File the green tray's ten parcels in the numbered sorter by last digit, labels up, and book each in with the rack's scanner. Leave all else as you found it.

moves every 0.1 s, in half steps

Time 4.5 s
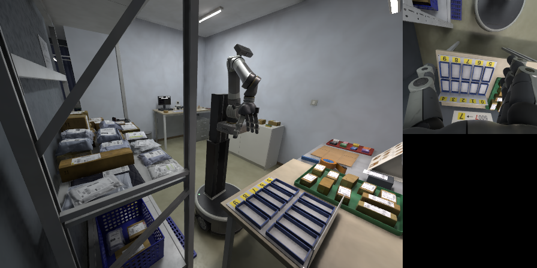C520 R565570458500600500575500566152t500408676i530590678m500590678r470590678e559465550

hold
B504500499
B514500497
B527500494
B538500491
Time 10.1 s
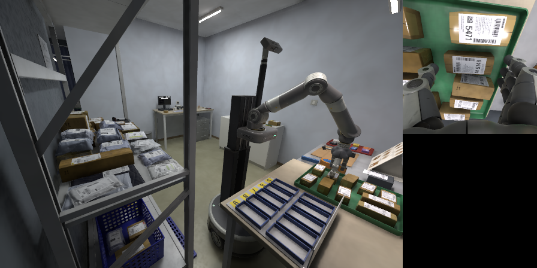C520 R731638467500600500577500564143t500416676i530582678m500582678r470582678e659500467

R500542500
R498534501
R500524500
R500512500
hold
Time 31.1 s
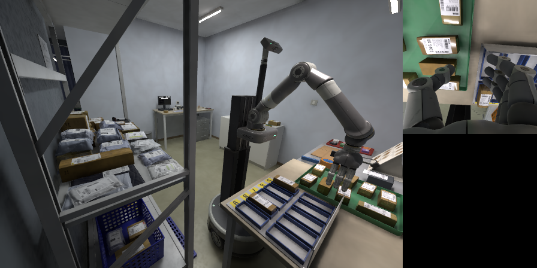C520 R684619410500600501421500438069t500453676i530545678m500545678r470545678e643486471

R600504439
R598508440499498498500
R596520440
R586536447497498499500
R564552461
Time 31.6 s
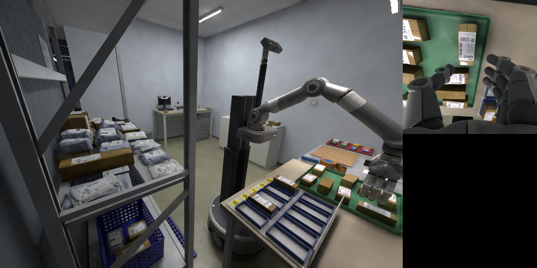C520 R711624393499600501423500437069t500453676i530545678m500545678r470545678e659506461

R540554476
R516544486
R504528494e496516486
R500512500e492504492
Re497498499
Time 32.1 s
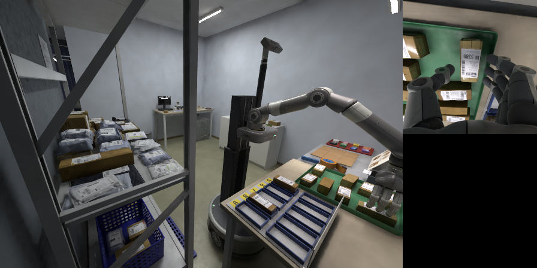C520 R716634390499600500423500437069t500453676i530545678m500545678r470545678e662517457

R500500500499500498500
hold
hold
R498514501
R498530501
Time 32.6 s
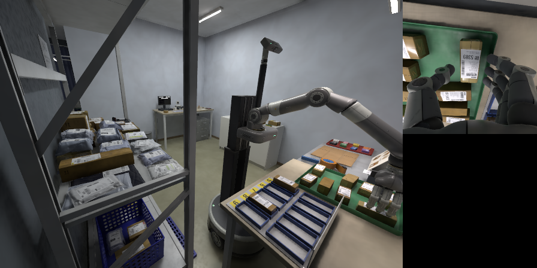C520 R716634390500600500423500437069t500453676i530545678m500545678r470545678e662517456

R500538500
R500538500
R498532501
R499522498
hold
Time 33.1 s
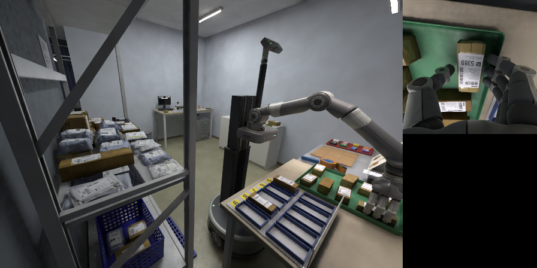C520 R716644390500600500423500437069t500453676i530545678m500545678r470545678e663522455

R500502500
hold
hold
R500500500t500504500i500496500m500496500r500496500
Rt500512500i500488500m500488500r500488500
Rt500512500i500488500m500488500
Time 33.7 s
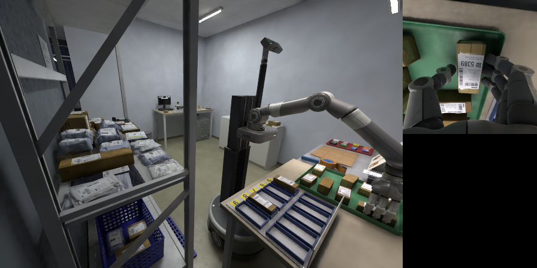C520 R716645390500600500423500437057t500458676i530538678m500539678r470538678e663522455

Rt500501500i500499500m500499500r500499500
Rt500505498i500498499m500498499r500498499
Rt500511497i500495499m500495499r500495499
R500496500t500517496i500491498m500491498r500491498
R500480500
R497458499t500515497i500491499m500492499r500491499
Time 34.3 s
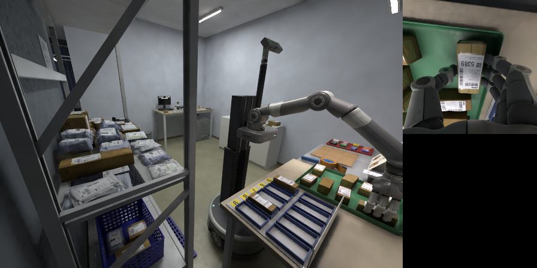C520 R716642390500600500423500436050t500462675i530536678m500536678r470536678e663521455

R491426500
R480402500
R463392501
R444398501
R419418499
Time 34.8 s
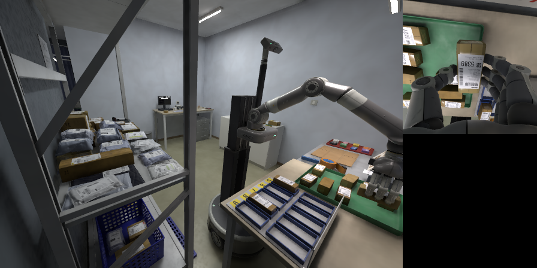C520 R706616390501600499423500437050t500462675i530535678m500536678r470535678e656504461

R397440499
R386466500
R382486499e435458507
R377498499503502501500
R377498499
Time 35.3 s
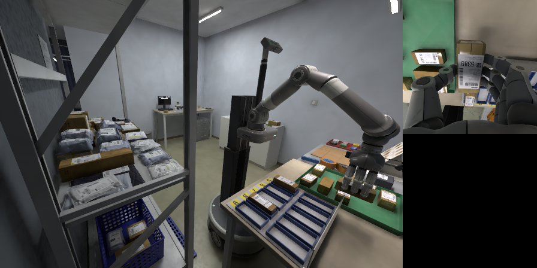C520 R677610389501600500422500437050t500462675i530535678m500535678r470535678e638489465

R378498501
R378500501501502502500
R377500499
R379498498
R380498500500502500500
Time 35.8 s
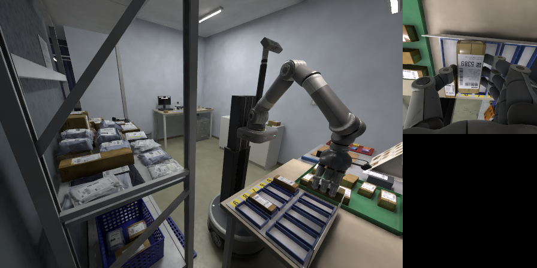C520 R639610389500600500422500438050t500462675i530535678m500535678r470535678e623483467

R380498500
R378500501501502502500
R380500500e445498500
R379498498501502502500e445500500
R377498499
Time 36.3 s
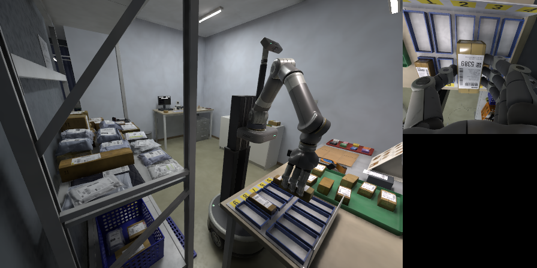C520 R605610389500600500421500439050t500462675i530535678m500535678r470535678e609481468

R380500500500502500500
R380502500
R382514499
R386532500500502500500
R403558499
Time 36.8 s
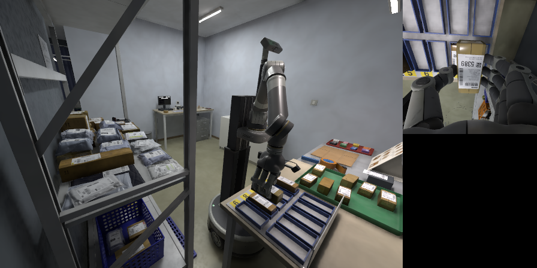C520 R573615389500600500420500440050t500462675i530535678m500536678r470535678e595485465

R424580501
R450586500
R474578500
R491558500
R500538500
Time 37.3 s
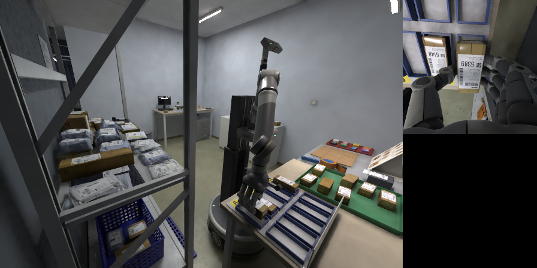C520 R563635389500600501420501440050t500462675i530535678m500536678r470536678e586497456

R503516501
R503504501
hold
hold
R502510499
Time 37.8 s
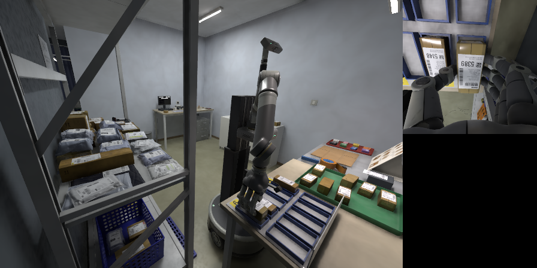C520 R563637389500600500420500440050t500462675i530535678m500536678r470536678e586498455

R502522499
R502528499
R502524499
R501520502
R500514500
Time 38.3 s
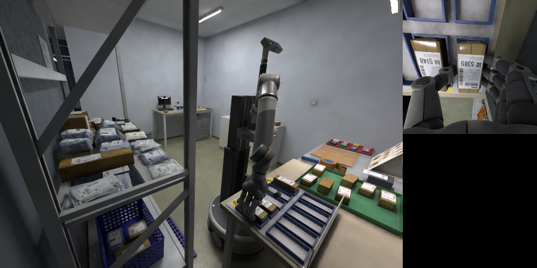C520 R563644389500600500420500440050t500462675i530535678m500535678r470535678e586502452

R500508500
hold
hold
R499500498500500500500
hold
R500500500
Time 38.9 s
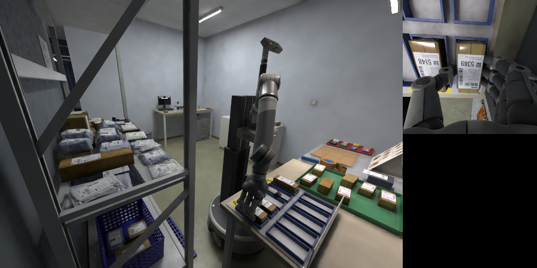C520 R563644388499600499420499440050t500462676i530535678m500535678r470535678e586502452

hold
Rt500514497i500493498m500493498r500493498
Rt500506499i500497499m500497499r500497499
Rt500499500i500501500m500501500r500501500
Rt500498500i500502500m500502500r500502500
Rt500497500i500503500m500503500r500503500
Ri500503500m500503500r500503500
R500500500t500498500
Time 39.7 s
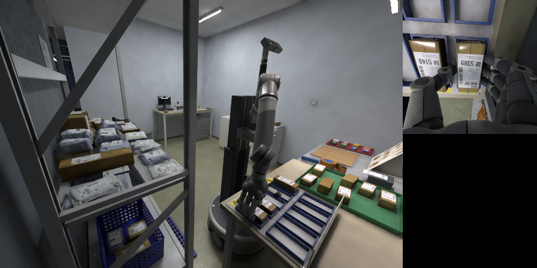C520 R563644388499600499420499440055t500459676i530538678m500538678r470538678e586502452

hold
hold
R501488502502500499500
R503472503t500498500
R515444504t500499500i500502500m500501500r500501500
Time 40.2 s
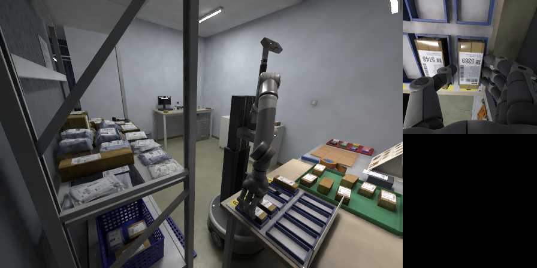C520 R564639389500600500420500440058t500458676i530539678m500539678r470539678e587500453

R529418507t500501500i500501500
R555412511500490500500t500501500
R584426518502478499500
R604452522502470499500
R613474525502466499500
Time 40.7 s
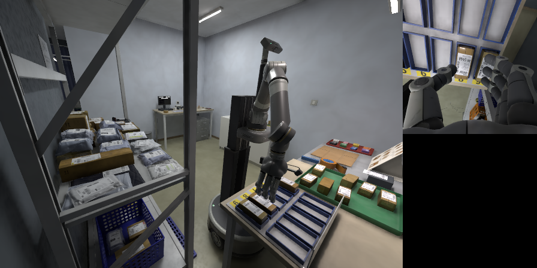C520 R585621393500600500432500427059t500458676i530540678m500540678r470540678e597485464

R618490525502460499500
R620498524502456499500
R618500525500454500500
R619500527500452500500e531490511
R619498527500450500500
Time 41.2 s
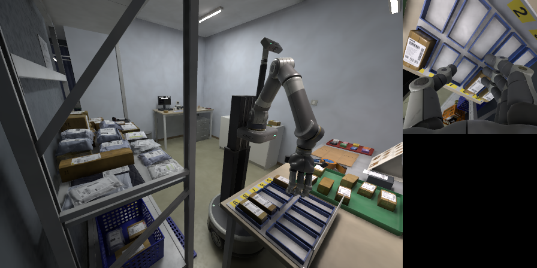C520 R618620401500600499470499405059t500458676i530540678m500540678r470540678e608480469

R619500527502450499500
R620500526502448499500
R620500524502448499500
R618500525500448500500
R618500525500450500500
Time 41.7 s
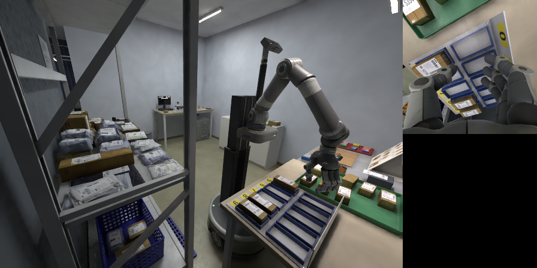C520 R651620408499600500520500402059t500458676i530540678m500540678r470540678e619480470

R619500527500452500500
R618500525501454497500
R618500525501458497500e538518488
R616504526500462500500e542522486
R616512526500466500500
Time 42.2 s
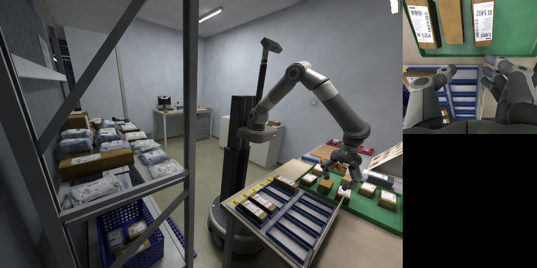C520 R684620415499600500558501418059t500458676i530540678m500540678r470540678e631485467

R613524525499470498500
R594542520499480498500
R566556515500492500500
R536552508499498498500
R513538501
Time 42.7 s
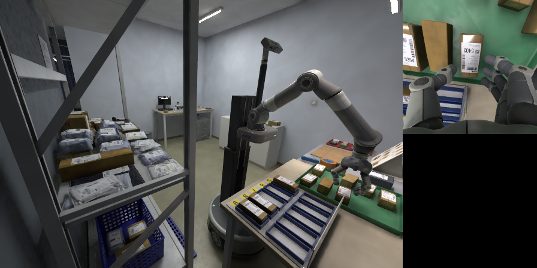C520 R704633419499600501568501427059t500458676i530540678m500540678r470540678e645496462

R500522500
hold
hold
hold
R500514500t500497500i500503500m500503500r500503500
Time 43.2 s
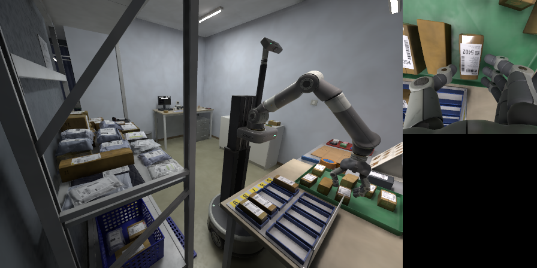C520 R704635419500600500568500426059t500458676i530540678m500540678r470540678e646497461

R499528498
R501536497
R503534497
R501528497
R503520497
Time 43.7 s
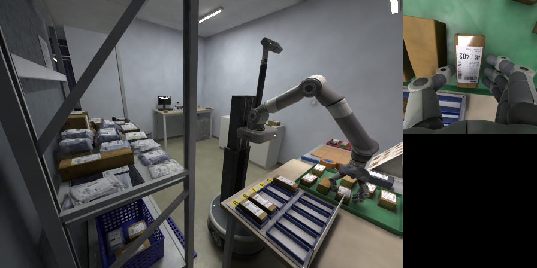C520 R704643419500600500568500426063t500456676i530542678m500542678r470542678e649502458

hold
R500502500
hold
hold
R500500500t500504500i500496500m500496500r500496500
Rt500507500i500494500m500494500r500494500
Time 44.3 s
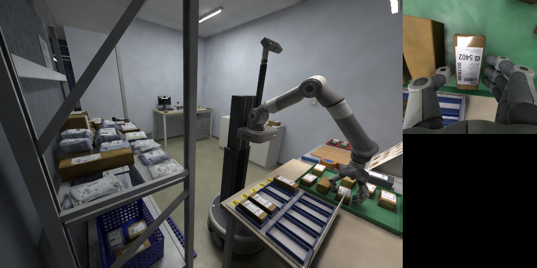C520 R704644418500600500568500426062t500456676i530541678m500541678r470541678e649503457

Rt500504500i500498500m500498500r500498500
Rt500508498i500497499m500497499r500497499
Rt500512497i500496499m500496499r500496499
Rt500513497i500495499m500495499r500495499
R500496500t500514497i500491499m500491499r500491499
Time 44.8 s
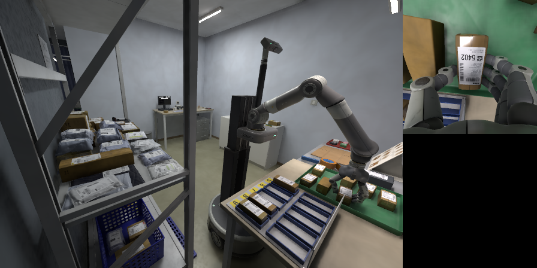C520 R704644418500600500568500426053t500462675i530538678m500538678r470539678e649503457

R500478500r500490499
R497456499m500490499
R489424496t500514497
R481400491
R464390483500490500500
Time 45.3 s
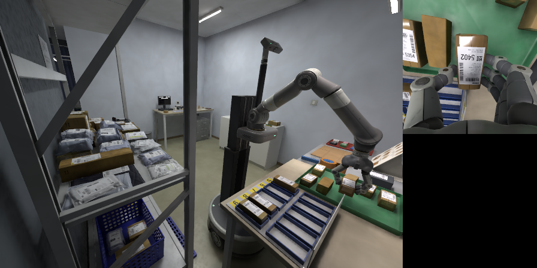C520 R701626417500600499569499427052t500462675i530537678m500537678r470537678e644494463

R445398474501476502500
R421420460503462501500
R405444452503448501500e422478497
R393470446503438501500
R387490442500432500500
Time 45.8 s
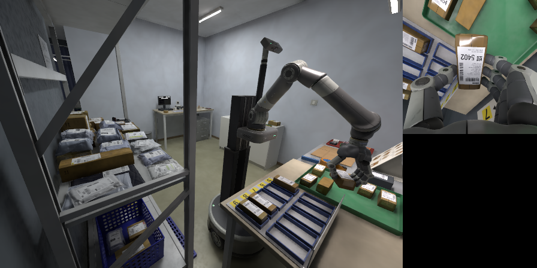C520 R677609405500600500594500467052t500462675i530537678m500537678r470537678e624484466

R388500444500428500500
R386500445501426502500
R386498443501426502500
R389502446500430500500
R391512445500436500500
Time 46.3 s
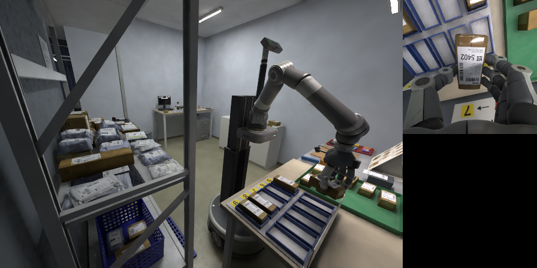C520 R649610391500600500596500529052t500462675i530537678m500537678r470537678e605487461

R394528448500444500500
R408556455500460500500e444546468
R425578463498474501500e456554460
R452586475498486501500e475552463
R475582489e490546467
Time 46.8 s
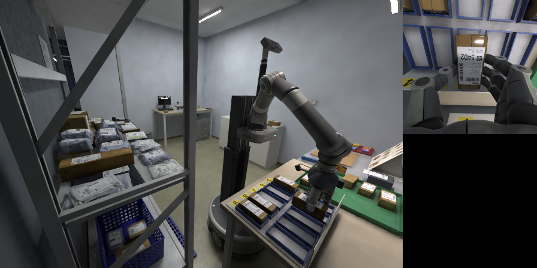C520 R625629379501600500580499561052t500462675i530537678m500537678r470537678e591500452

R492564497
R498540501
R501516502
hold
R500498500
hold
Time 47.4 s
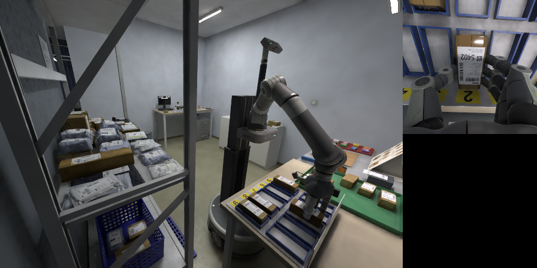C520 R624636379500600500580500560052t500462675i530537678m500537678r470537678e591505448

R500502500
R500510500501502502500
R500520500
R502526499500502500500
R500526500
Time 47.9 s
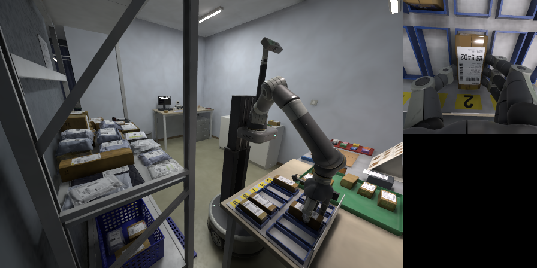C520 R624641379500600500581500559052t500462675i530537678m500537678r470537678e592508447

R500520500
R500514500
hold
hold
R501500502
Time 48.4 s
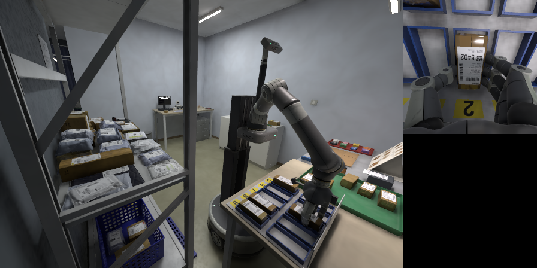C520 R624644378500600500581500559052t500462675i530537678m500537678r470537678e592510445

hold
R500502500t500511498i500494499m500494499r500494499
Rt500504500i500498500m500498500r500498500
Rt500499500i500501500m500501500r500501500
Rt500498500i500502500m500502500r500502500
Rt500497500i500504500m500503500r500503500
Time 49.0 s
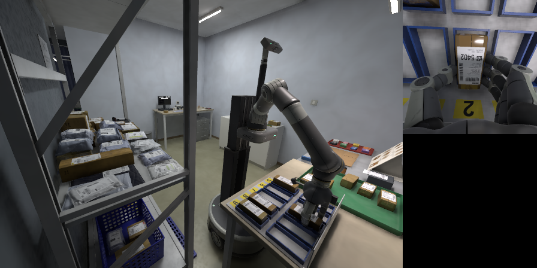C520 R624644379500600500581500559056t500460676i530538678m500539678r470539678e592510445

Rt500496500i500504500m500504500r500504500
Rt500488500i500512500m500512500r500512500
Rt500480500i500519500m500519500r500519500
Rt500475500i500525500m500525500r500525500
Rt500461499i500532499m500530499r500529499
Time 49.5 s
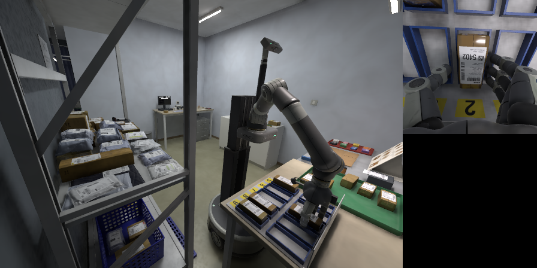C520 R623643378500600499581501559091t500440676i530554679m500554679r470555679e592509445

Rt500474499i500532498m500529498r500528498
Rt500484500i500533497m500530497r500529497
R516506512t500494500i500533495m500526496r500512499
Ri500539493m500504500r500501501
Ri500544490m500495501r500495501
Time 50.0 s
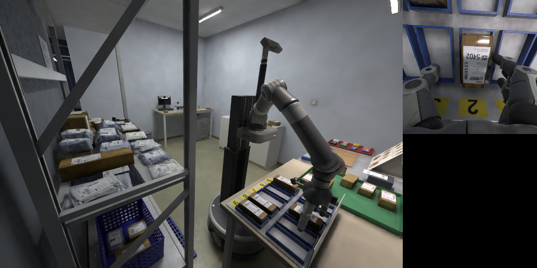C520 R622643377499600500580501560144t500419676i530557681m500586676r470583677e591510445

Rt500501500i500547488m500492502r500495501
Ri500550486
Ri500553483
Ri500547484
Ri500490503m500499500
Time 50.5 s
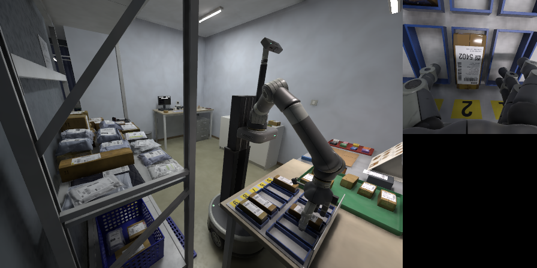C520 R625644379500600500580500560135t500420676i530607667m500579678r470578678e592510445

R496496500i500474510
R497480499i500473510
R503460501i500485505
R516434506
R534414507
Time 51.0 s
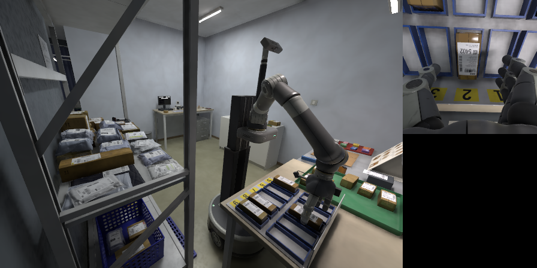C520 R627633379500600499581500559134t500420676i530579678m500578678r470578678e592504449

R564418516
R588432522
R603456525
R610478526503498501500e549494498
R613492529e551504491
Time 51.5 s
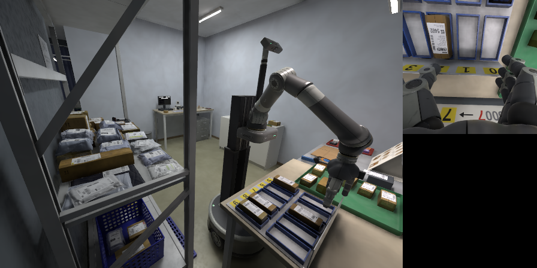C520 R653619386500600500580500559134t500420676i530578678m500578678r470578678e604496453

R615498528500498500500e558506492
R616500530e560510493
R615500528
R615500528
R613500529500498500500
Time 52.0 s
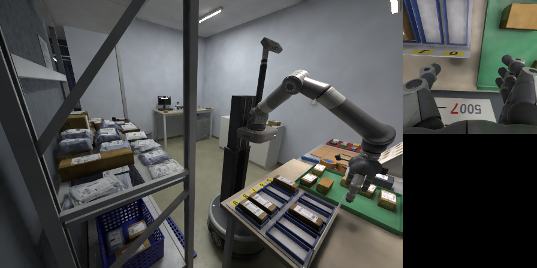C520 R685619394499600500580500560134t500420676i530578678m500578678r470578678e621499451

R615500528
R615500528499498498500
R615500528
R616500530499498498500
R614500531
